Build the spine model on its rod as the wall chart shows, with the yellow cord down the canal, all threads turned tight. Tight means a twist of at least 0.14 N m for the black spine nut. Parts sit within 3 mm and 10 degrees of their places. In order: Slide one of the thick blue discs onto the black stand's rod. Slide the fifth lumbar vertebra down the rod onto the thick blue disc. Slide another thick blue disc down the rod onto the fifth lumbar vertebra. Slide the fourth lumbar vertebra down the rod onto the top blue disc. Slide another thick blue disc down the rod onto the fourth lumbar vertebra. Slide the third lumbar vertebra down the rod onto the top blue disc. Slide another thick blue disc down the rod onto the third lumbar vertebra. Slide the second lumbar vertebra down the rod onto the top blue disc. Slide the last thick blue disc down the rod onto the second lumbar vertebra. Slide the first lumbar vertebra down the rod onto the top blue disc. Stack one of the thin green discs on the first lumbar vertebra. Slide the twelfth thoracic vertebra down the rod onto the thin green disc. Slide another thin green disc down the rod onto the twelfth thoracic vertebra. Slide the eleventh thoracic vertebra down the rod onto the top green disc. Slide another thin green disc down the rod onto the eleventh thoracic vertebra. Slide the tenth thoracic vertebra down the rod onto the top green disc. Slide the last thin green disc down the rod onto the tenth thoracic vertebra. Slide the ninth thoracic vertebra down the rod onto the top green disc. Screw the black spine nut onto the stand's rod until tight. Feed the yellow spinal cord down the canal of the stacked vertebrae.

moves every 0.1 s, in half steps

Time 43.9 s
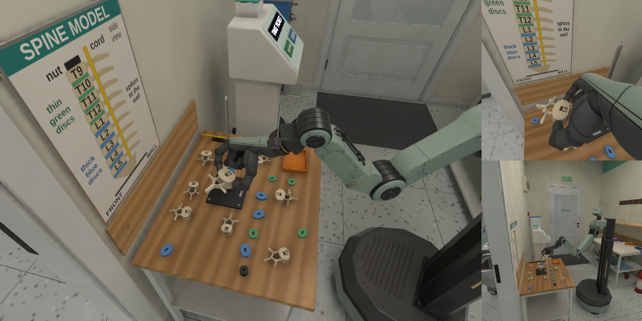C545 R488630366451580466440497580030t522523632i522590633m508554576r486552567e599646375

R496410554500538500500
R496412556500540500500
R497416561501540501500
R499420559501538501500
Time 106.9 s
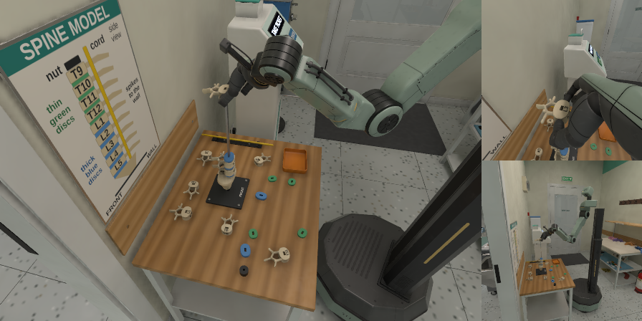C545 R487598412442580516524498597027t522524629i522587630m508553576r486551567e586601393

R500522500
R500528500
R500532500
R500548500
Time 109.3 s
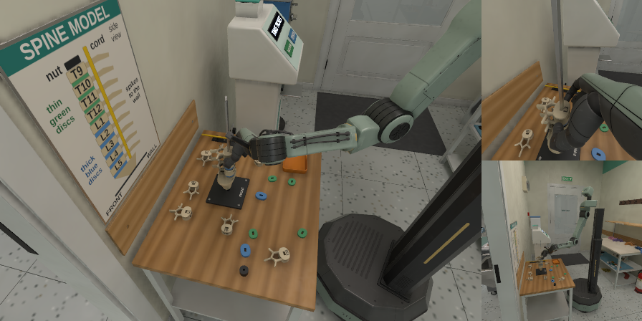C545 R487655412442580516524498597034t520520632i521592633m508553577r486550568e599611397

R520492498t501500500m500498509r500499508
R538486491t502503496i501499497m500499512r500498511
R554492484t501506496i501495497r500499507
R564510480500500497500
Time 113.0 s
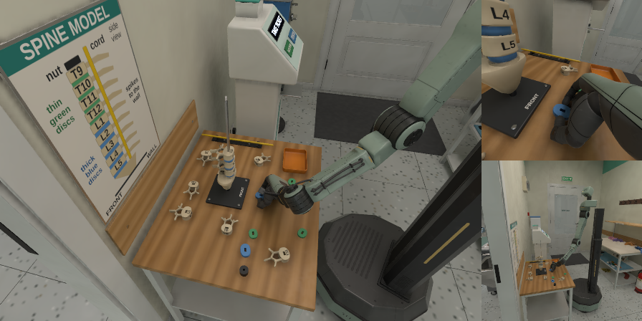C545 R516705405454588513522497597016t523532628i523580630m508553581r487549573e608615396

R500460500t499500500
R501446501500498500500
R497430503500494500500
R494420506500490500500
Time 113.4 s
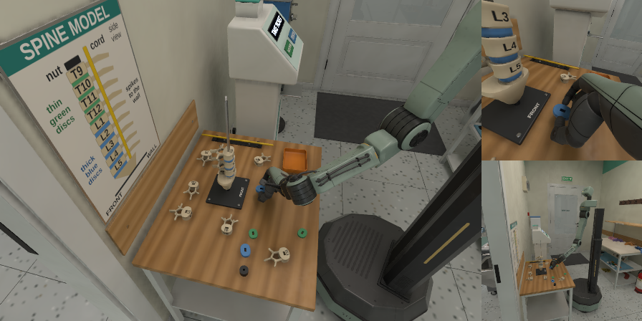C545 R516694405454588512520497598016t522531629i523580630m508553582r487549572e616618399

R490414507500486500500t500502499i500497499
R487412510500478500500i501496499m500500499
R484406512500472500500t501503499m500500498r500501499
R483400514501468499500m500500497r500501498
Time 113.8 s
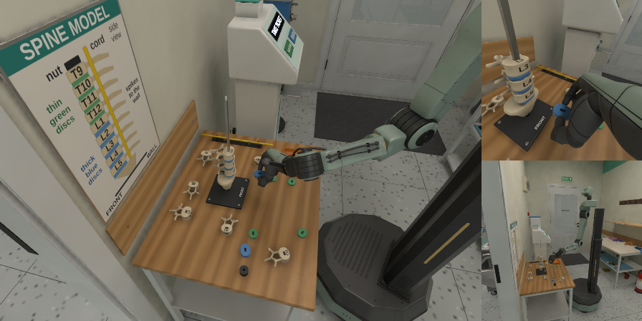C545 R514674407453588503504498600016t522532628i523580630m508553581r487550572e624621404

R480398514501464499500i500496499
R480400514500462500500m500500498r500501498
R478402515500462500500
R481404515500462500500t500502499r500500499
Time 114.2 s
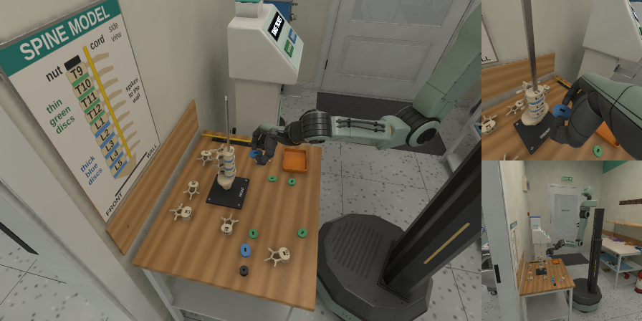C545 R509651409455589490476498597016t523532628i523580630m508553578r486551570e627623407

R483406514500462500500t500501500
R483410514500462500500i500497499m500500501r500499501
R483412514500462503500m500500502
R484412512500462503500t500502499i501496499
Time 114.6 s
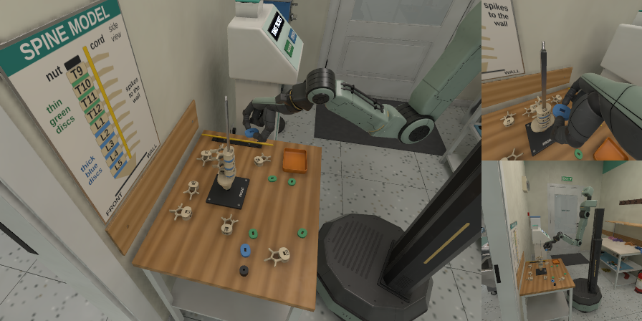C545 R506631412460589477448498585016t523531629i523580630m508553579r487550570e624622410

R484414512500462500500
R483418511500462500500t499501499i500497499r500500501
R484422510499462501500m500500501r500500502
R484426510499464501500i500497499
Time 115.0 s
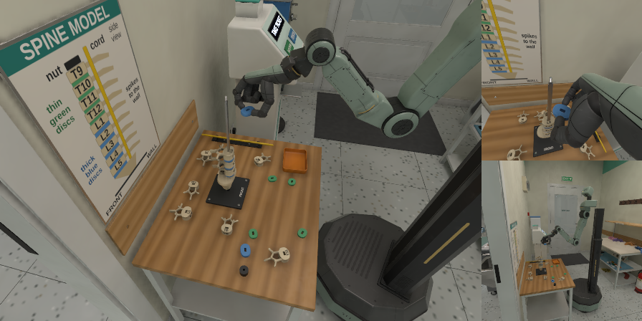C545 R503612413468589466425498567016t523531629i523580631m508553580r487550571e613619414

R481430510499464501500t500502499
R479438507499462501500r500500499
R474446502499462501500i501496499m500500499
R469460499497462500500m500500498r500500498
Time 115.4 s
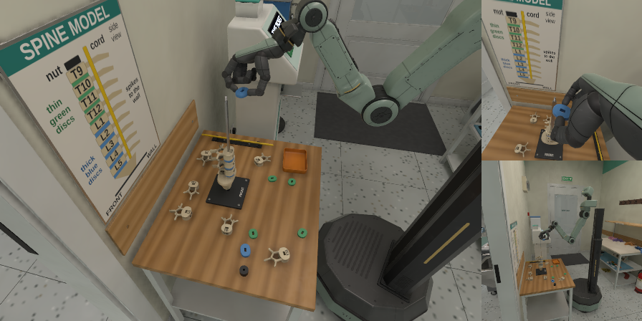C545 R498598414478588458409497542016t522532629i523580631m508553581r487550572e600612420

R466474496497462500500
R461490491499464501500r500501499
R459502489499468501500i500496498m500500499r500501499
R466510488497476500500
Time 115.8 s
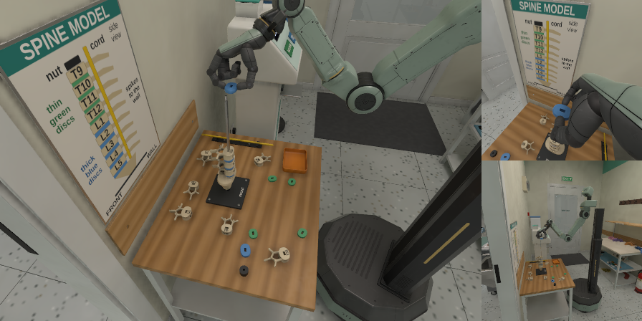C545 R491595412491588453401498515016t523532629i523580631m508553579r486551570e589605425

R478512491499486499500
R490508496500494500500
hold
Rt500501499i500497499m500500501r500499501
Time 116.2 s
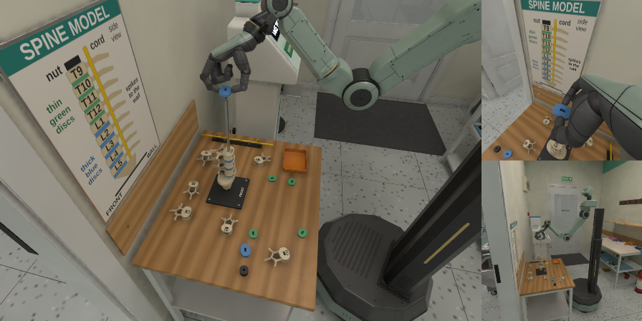C545 R488597411495588452400498508016t523532629i523580630m508553578r486551570e587603426

Rm500500502r500499502
R499502501m500500503
R499508501499502501500r500499502
R499514501499504501500
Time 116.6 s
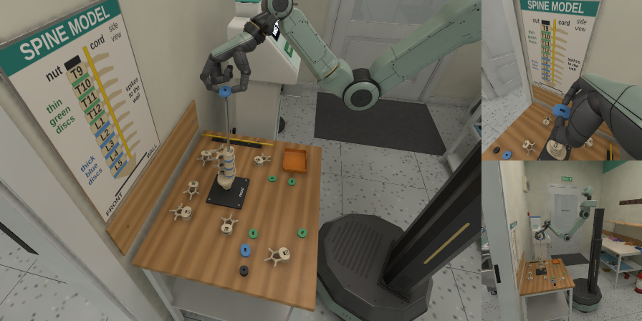C545 R487597411494587452400498509016t523532629i523580630m508553581r487550572e588603426

R501516501499504501500
R500512500
R500506500
hold
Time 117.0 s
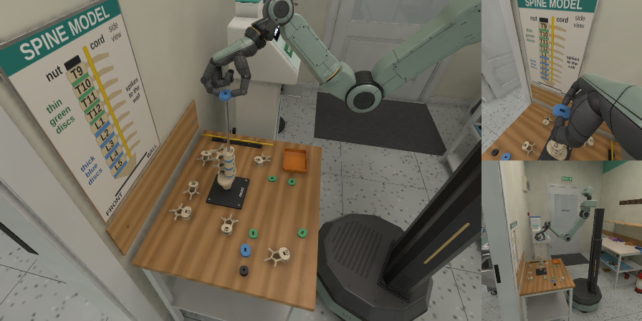C545 R488600411492587451401497510016t523532629i523580630m508553581r487549572e589605426

hold
hold
R500510500
R500522500
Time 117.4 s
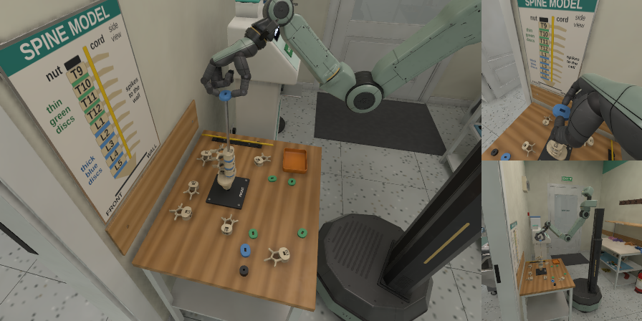C545 R487601411492587451401497510016t523531629i523580630m508553581r487549572e590605426

R500526500
R500528500
R500538500
R500554500
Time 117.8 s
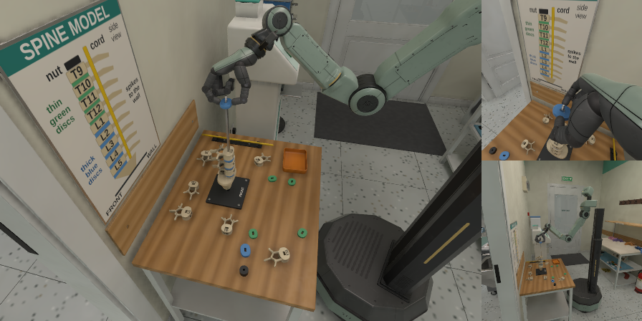C545 R488608411492587451401497510016t523531629i523580630m508553581r487549572e593608425

R500568500
R500578500
R500582500
R500580500
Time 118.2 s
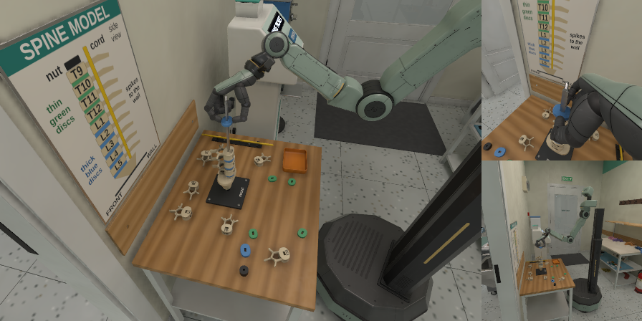C545 R488624411493587451401497510016t523531629i523580630m508553581r487549572e599612424

R500580500
R500580500
R500576500
R500568500t500502500i501496499m500500499r500501499
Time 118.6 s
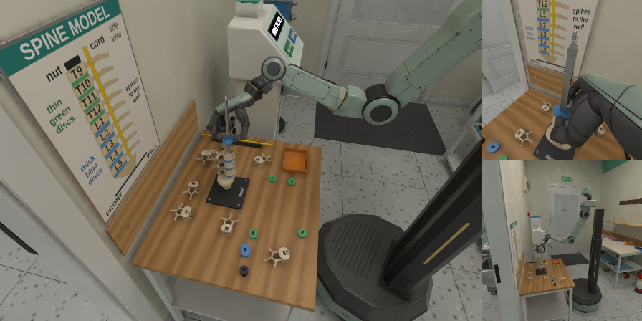C545 R488642411493587451401497510016t523531629i523580630m508553581r487549572e604614423

R500550500t500503499m500500498r500501498
R500534500t500502499i501497499
R500518500t500501500i500499500m500500501r500499500
R500508500t500499500i500501500r500499502
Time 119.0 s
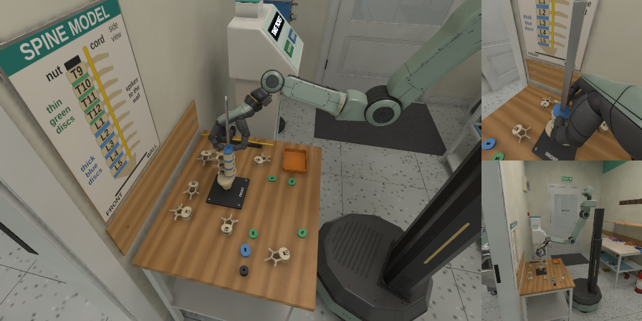C545 R488651411492587451401497510016t523531629i523580631m508553580r487550571e606615422

hold
Rt500499500i500501500r500500501
Rt500498500i500501500
Ri499502500
Rt500498500
Rm500500501r500500501
